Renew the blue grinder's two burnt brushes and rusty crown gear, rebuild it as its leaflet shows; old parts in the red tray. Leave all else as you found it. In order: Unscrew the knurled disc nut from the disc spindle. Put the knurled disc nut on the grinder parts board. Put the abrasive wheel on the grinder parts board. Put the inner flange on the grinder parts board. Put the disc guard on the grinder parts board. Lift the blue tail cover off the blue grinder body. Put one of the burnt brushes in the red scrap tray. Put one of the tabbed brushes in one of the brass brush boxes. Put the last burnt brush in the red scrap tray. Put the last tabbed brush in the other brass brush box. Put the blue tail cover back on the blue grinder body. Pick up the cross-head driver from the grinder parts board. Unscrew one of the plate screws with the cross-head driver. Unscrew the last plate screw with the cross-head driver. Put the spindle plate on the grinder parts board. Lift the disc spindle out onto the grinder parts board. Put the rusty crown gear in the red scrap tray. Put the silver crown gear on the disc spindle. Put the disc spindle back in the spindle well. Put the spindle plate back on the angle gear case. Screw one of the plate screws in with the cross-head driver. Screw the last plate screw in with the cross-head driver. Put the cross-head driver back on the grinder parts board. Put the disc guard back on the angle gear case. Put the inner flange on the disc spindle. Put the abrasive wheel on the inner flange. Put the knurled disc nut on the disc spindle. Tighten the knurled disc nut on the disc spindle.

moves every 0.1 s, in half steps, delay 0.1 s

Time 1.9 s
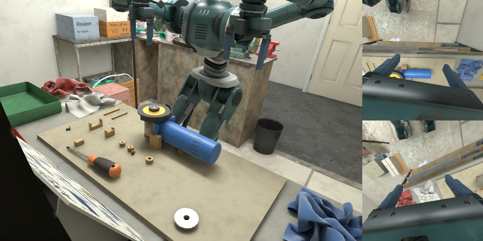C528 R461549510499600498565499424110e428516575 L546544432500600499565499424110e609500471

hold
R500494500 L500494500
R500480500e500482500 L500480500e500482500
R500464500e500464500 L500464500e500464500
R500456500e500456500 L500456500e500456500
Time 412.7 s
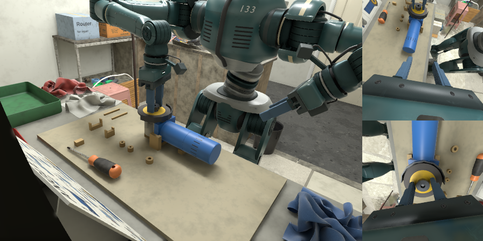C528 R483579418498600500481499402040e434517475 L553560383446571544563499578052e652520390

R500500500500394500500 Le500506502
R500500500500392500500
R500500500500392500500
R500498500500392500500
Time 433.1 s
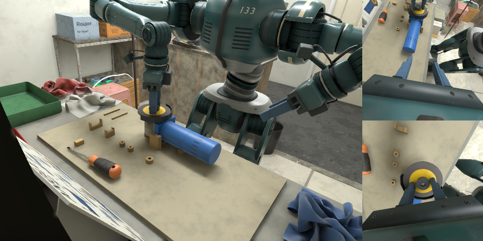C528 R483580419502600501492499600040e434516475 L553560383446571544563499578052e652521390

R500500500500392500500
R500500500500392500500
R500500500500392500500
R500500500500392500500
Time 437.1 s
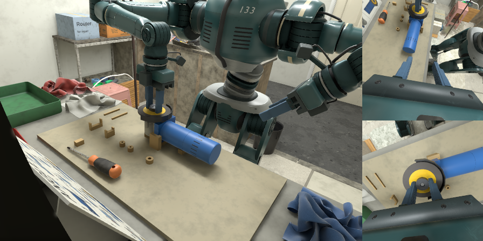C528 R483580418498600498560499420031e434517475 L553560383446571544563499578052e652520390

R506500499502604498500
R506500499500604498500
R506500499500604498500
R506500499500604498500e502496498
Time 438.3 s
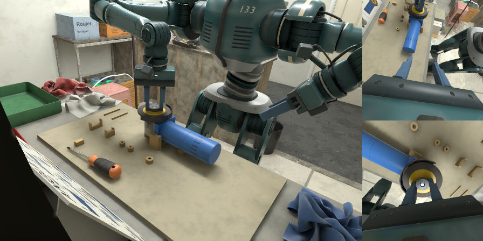C528 R482580419499600503401499512030e434516475 L553560383446571544563499578052e652520390

R503500495498606500500e500496500
R501500496498604500500
R501500496498604500500
R502500498500606500500
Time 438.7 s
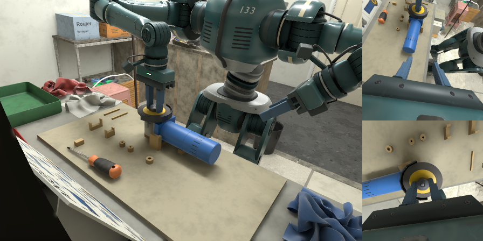C528 R482580419501600502438499578029e434516475 L553560383446571544563499578052e652520390

R504500497500606500500e502492498
R504500497498586500500
R502500498500546500500
hold
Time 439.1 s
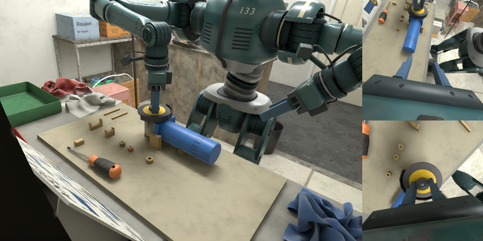C528 R483580420501600501488499599031e434515475 L553560383446571544563499578052e652521390

hold
R502500498498502500515
R502500498498502500513
hold
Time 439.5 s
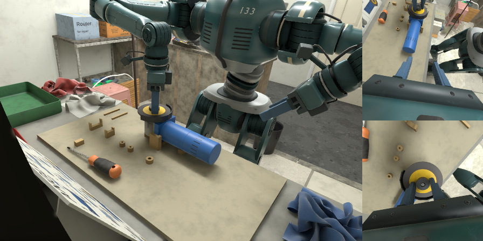C528 R483580419501600501490500599044e434515475 L553560383446571544563499578052e652521390

hold
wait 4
R498502502
hold
hold
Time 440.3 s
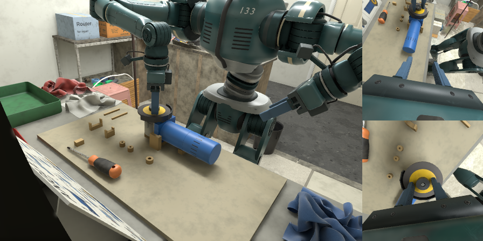C528 R483580420501600500490500600044e434515475 L553560383446571544563499578052e652521390

hold
R500478500
R500458502502498500526
R497454507500486500500
R494460515500472500500
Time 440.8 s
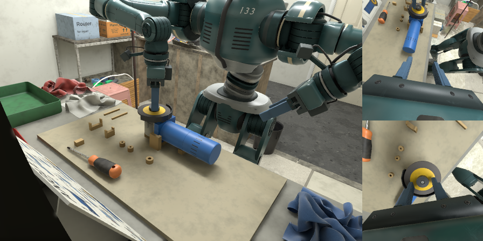C528 R483575420502600501488499599055e434512476 L553560383446571544563499578052e652521390

R490462526500466500500
R488460530500466500500
R487462534502466500500
R485464537500466500500
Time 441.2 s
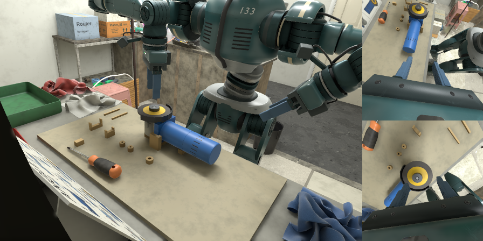C528 R481566426501600501464499593070e432508483 L553560383446571544563499578052e652521390

R486468539500466500500
R486470539500466500500
R487472534502466500500
R488474528502466500500
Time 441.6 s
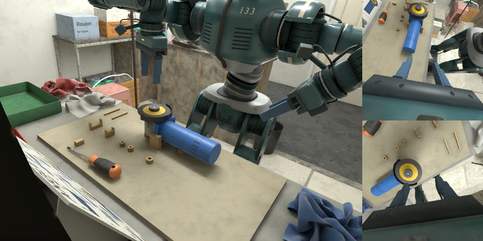C528 R477559434501600501441500580070e429507492 L553560383446571544563499578052e652521390

R489480522500466500500
R492486515500470500500
R498494510502482500500
hold
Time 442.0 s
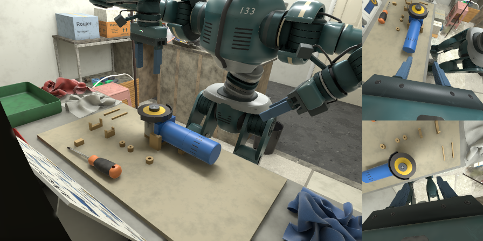C528 R475555438501600502423499564070e428507496 L553560383446571544563499578052e652521390

hold
hold
hold
hold
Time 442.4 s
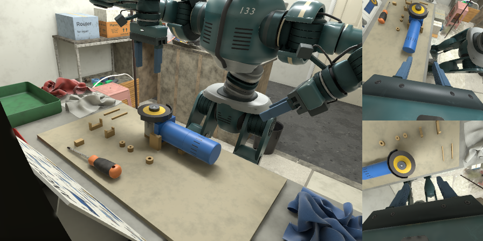C528 R475555438501600502423499564070e428507496 L553560383446571544563499578052e652521390

hold
hold
hold
hold
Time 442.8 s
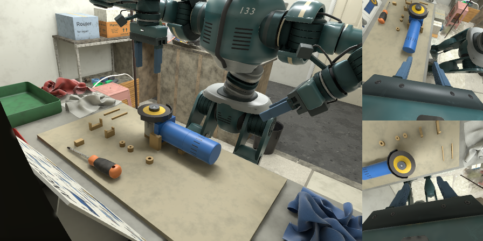C528 R475555438501600502423499564070e428507496 L553560383446571544563499578052e652521390

done
